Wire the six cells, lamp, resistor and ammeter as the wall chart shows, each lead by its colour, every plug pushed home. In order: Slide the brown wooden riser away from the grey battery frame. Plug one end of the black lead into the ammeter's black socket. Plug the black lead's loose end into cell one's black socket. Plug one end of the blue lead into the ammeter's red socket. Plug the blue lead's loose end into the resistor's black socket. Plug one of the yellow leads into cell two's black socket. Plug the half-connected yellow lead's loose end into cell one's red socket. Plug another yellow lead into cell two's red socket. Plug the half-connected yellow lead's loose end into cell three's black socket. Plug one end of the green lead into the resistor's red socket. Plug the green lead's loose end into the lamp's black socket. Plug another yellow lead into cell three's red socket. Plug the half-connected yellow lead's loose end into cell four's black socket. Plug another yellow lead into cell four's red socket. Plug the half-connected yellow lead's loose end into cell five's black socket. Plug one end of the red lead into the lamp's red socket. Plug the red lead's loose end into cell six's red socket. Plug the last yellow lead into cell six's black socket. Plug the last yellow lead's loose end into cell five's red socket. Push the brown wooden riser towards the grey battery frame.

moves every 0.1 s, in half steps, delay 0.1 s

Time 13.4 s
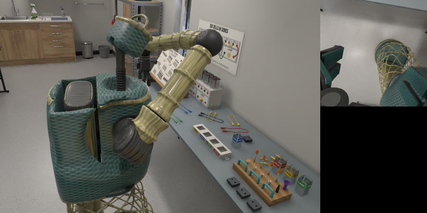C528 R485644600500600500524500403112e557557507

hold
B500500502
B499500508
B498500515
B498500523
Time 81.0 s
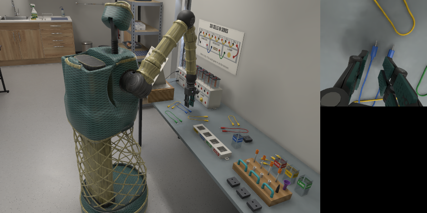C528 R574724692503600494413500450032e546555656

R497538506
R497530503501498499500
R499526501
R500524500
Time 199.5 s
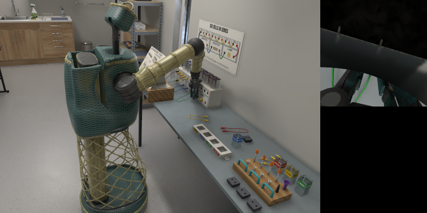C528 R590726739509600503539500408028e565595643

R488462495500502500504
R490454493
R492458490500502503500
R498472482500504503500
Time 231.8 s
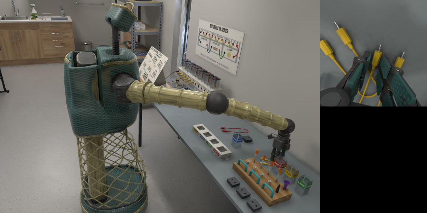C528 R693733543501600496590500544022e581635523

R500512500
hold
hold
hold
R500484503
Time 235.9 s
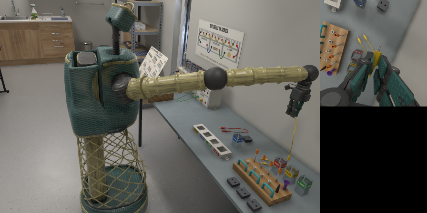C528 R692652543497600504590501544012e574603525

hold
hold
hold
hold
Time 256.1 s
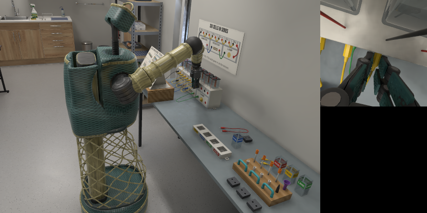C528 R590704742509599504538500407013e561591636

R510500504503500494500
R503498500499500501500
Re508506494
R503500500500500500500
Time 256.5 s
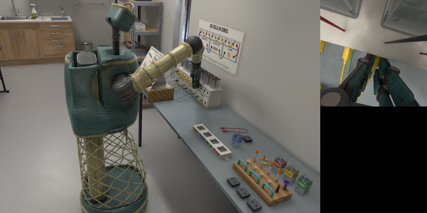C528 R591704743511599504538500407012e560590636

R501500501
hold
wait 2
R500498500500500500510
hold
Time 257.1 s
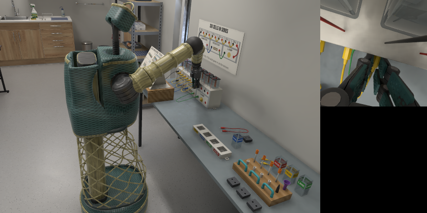C528 R591704743511599504538500407012e561591635

hold
hold
R499500499
R493500496500500503500
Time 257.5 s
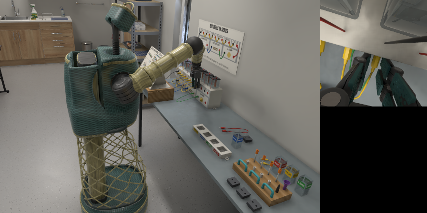C528 R591704743511599504538500407022e561591635

R484500494497500506500
R481498491497498506500
R483498492497498506500
R483498492496500507500
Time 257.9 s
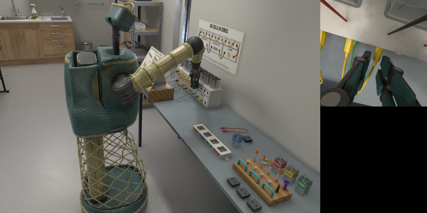C528 R588704741507600503539500408022e561591634

R484500494496500507500
R490500496499500504500
hold
hold
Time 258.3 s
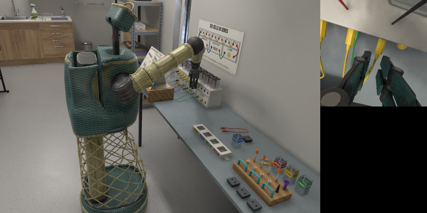C528 R585704740503600501538500408022e562591634

R500498500500500500478
hold
hold
hold
hold
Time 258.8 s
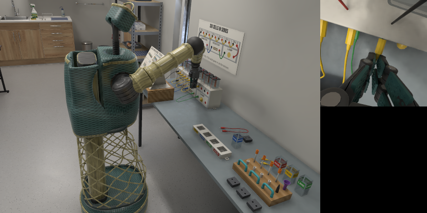C528 R585703740503600501538500408006e562591633

R503500503
R509500505
R515500508
R522500509
R527500509
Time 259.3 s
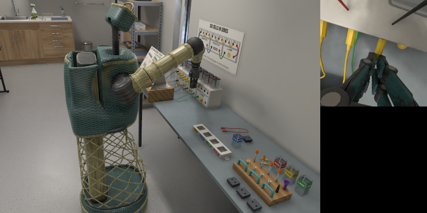C528 R585703740502600501538500408006e562592634

R532502510
R530504508505502491500
R526504507505500488500
R527500509501500499500
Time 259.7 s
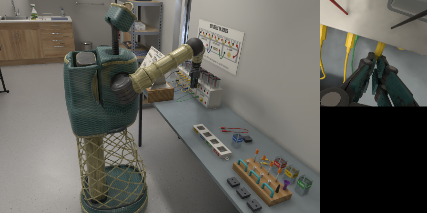C528 R586703741502600501538500408006e562593635

R527496509499500507500
R527498509501500501500
R524502506505500491500e500496497
R516504504505500488500e497488494
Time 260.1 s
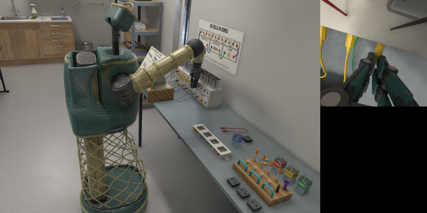C528 R586703741498600499538500408006e563595635

R509502502e496486496
R507502501
hold
hold
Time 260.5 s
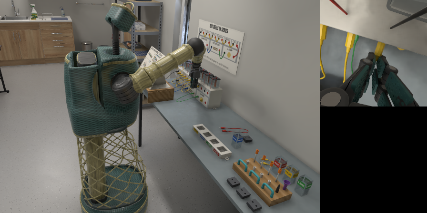C528 R586703741502600501539501408006e563592634

R504500501
R501500501500500497522
hold
hold
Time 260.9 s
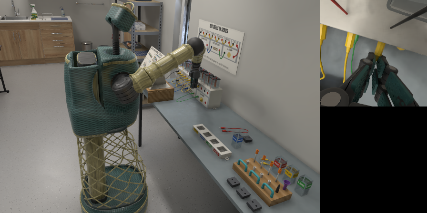C528 R586703741502600501539500408009e562592634

hold
R499498499
R494480497
R493460496500498500504
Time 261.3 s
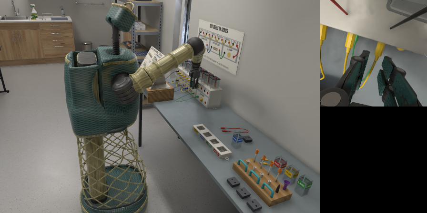C528 R586703741503600501539500408028e562592634

R494448492500492500500
R497448489500486500500e501476472
R502456483500480500500e508484467
R510466474500474500500
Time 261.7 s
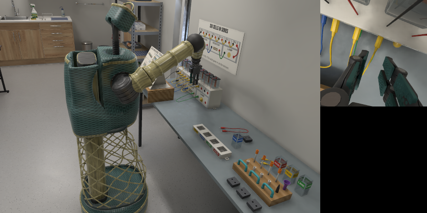C528 R585692739503600502546500411032e561586630

R519474455500466500500
R527480435501460499500
R529488424501456499500e534498415
R530492419500454500500
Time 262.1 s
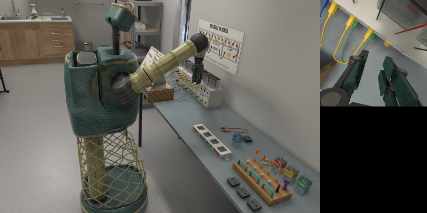C528 R590687727503600503568500427032e565582618

R533498419500456500500
R533498419500456500500e530510414
R532498418500456500500e528516412
R533500416500456500500e523516415
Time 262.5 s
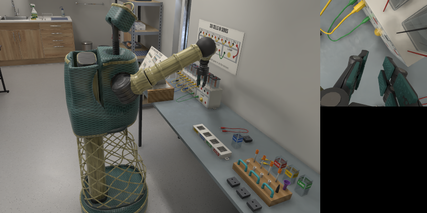C528 R597686709502600504589500455032e572584598

R534502418500456500500e520516416
R533500419500456500500e517518416
R532500418500458500500e513518417
R533500419500458500500e510522420
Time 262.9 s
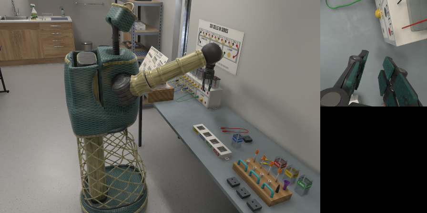C528 R605686691500600505599500487032e577587579

R532500421500456500500e509522422
R533500419500456500500e506524422
R532500418500456500500e502522423
R532500418500456500500e499524426
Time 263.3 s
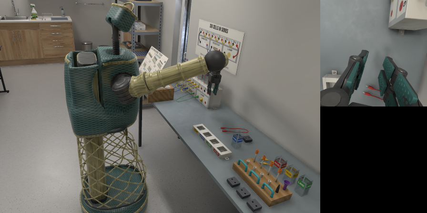C528 R612686672498600506598500521032e579592560

R533498419499456499500e498526428
R533500419500456500500
R533502419500456500500
R533502419500456500500
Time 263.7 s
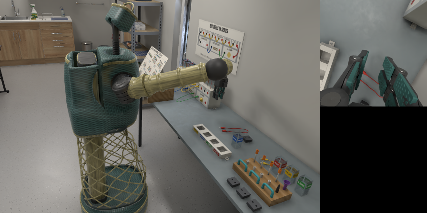C528 R620686654496600505585500553032e578598544

R532504421500456500500e490526437
R530510422500454500500e492532441
R529518424500452500500e492530449
R528526431500452500500e492530455
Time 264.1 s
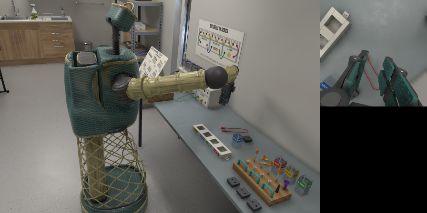C528 R627688636494600504561500579032e576603530

R525540439499452499500e497534465
R520552448499452499500e500538473
R514568461500452500500e505542483
R510578474500456500500e508544491
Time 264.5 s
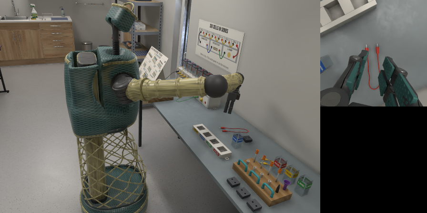C528 R632698623493600502529500596032e575611521

R508580480500462500500
R505578486500468500500
R504564493499480499500
R500548497499492499500
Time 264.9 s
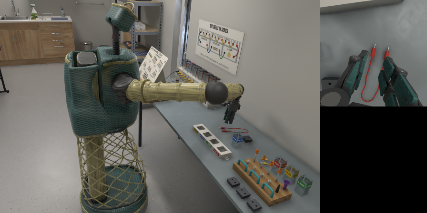C528 R634715619492600500501500600032e577620520

R499524501
R499508501501498499500
Re498508493
R497498500500500500500
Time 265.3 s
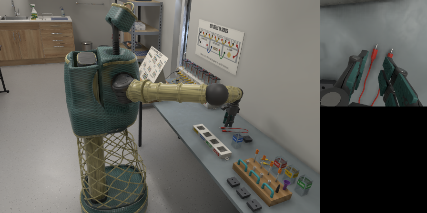C528 R634720619493600500499500600032e578622521

hold
R501500501
R510520504500498500500
R519540503
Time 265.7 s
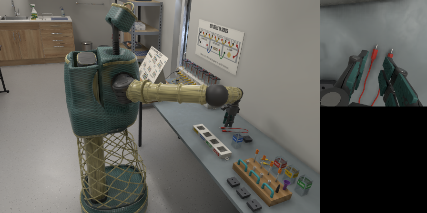C528 R634721619493600500499500600032e578623521

R517550502499498501500
R513546501500496500500
R507538501e506526505
R500532500
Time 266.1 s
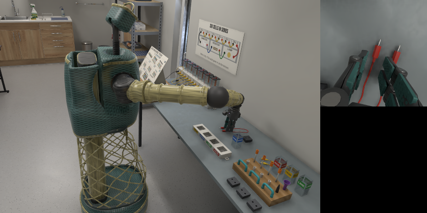C528 R638731619492600499496500600032e580627525

R499520501500500500500
hold
hold
R500502500500500500467
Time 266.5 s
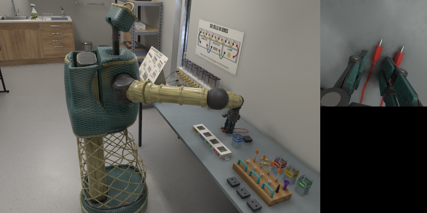C528 R638734619492600499496501600033e581630526

hold
hold
R499502501
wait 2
R499474501
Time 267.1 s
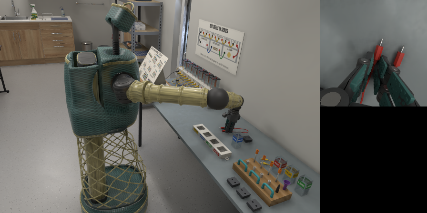C528 R638734619492600499496501600012e581630526

R499444501
R499418501e491466489
R499404501e488464486
R501388501e485454487
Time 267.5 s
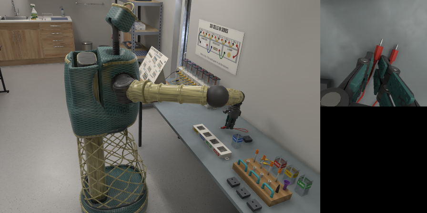C528 R638724619493600499496500600012e580625524

R501378501e484450488
R499372501e483448489
R497372503e484448496
R497372503499506501500e483446498
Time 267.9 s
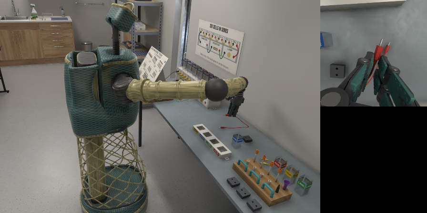C528 R638697619493600500496500600012e576615521

R497374506500512503500e483448501
R496378507500520500500e483450504
R495384509500528500500e483450506
R492390512499536501500e483450509
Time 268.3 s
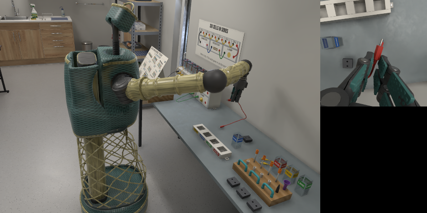C528 R637670620492600501506500600012e572603521

R489398515499544501500e485450513
R488410516500550500500e482452511
R485418519500554500500e482454511
R481428524500558500500e484456512
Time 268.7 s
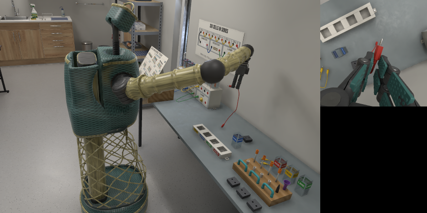C528 R635647623493600503538500593012e568592523

R477436531499560501500e484458515
R469450540499560501500
R463466550500560500500
R459488554500554500500
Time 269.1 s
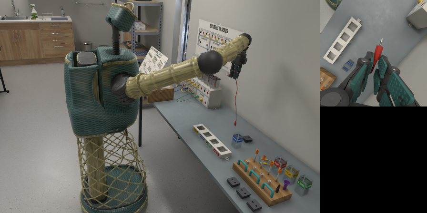C528 R630633629495600505575500566012e565582526

R459508554501546501500
R468530544501534501500e502492515
R479544532501520501500e508506510
R486552525501512501500e510512509
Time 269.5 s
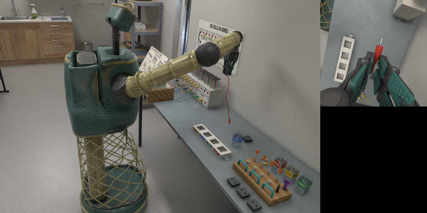C528 R621634640497600507593500536012e563576531

R487556523500510500500e512512511
R483554533500516500500
R478552545500526500500
R470548557500536500500
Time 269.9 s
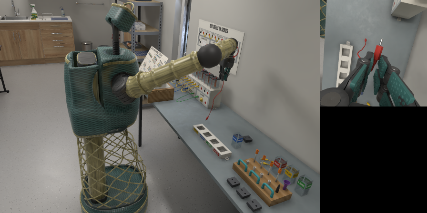C528 R618646646497600508597500526012e565578534

R465546565500542500500e505484551
R465542568500544500500e505484556
R465544565500546500500e503482559
R465544565500548500500e500480565
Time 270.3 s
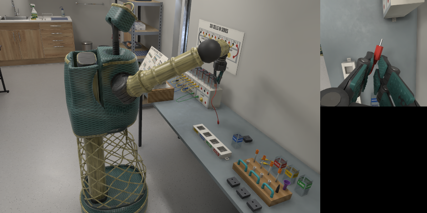C528 R611657660500600508600500496012e567575546

R463546567500546500500e499480569
R463548567500544500500e498482574
R465550565500546500500e497486578
R470558562501544501500
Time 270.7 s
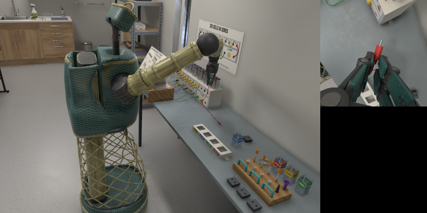C528 R603668675503600507592500461012e566570562

R472568558503542500500
R474578555501542499500
R477588552500540500500e501510588
R480594549500538500500e505522586
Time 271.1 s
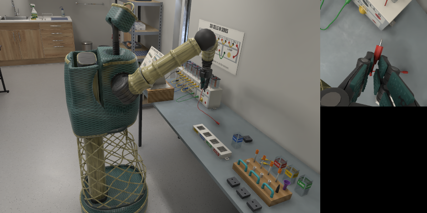C528 R597683688505600506574500433012e566569581

R482600543501536499500e503526586
R482602540501536499500e500530589
R484596542501534499500e497532589
R489586536501528499500e498536577
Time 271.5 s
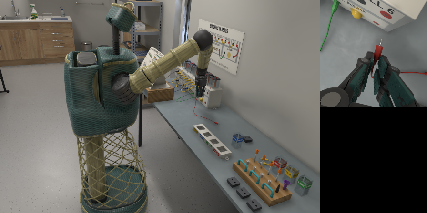C528 R593705698507600504552500414012e566575601

R498574526501520499500
R506560514500510500500
R509544508500504500500
R506524505
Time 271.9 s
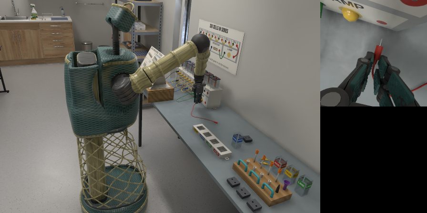C528 R592722704508600503538500407012e567583615

R501506501
hold
hold
hold
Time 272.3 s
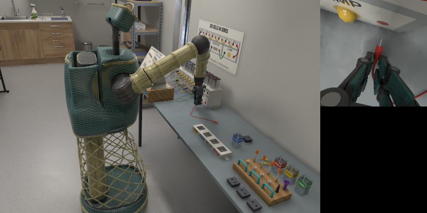C528 R593725705508600503537500407012e567585617

hold
R508502510
R515504516
R519504515
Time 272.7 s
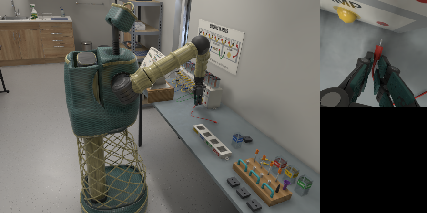C528 R594725705508600503537500407012e567586617

R519502512e511518497
R515500508e511516497
R513500506500498500500e504508501
R512498508e503506503
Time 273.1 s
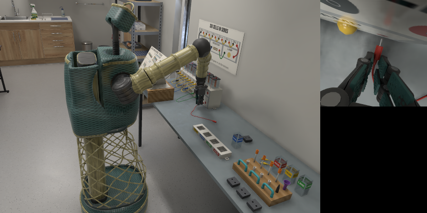C528 R598726708508600503537500407012e569590618

R510500507
R507498504
R506498503
hold
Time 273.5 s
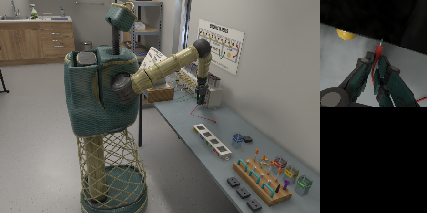C528 R599726709508600503538500408012e570591618

hold
R507500504
R513500506
R519500509
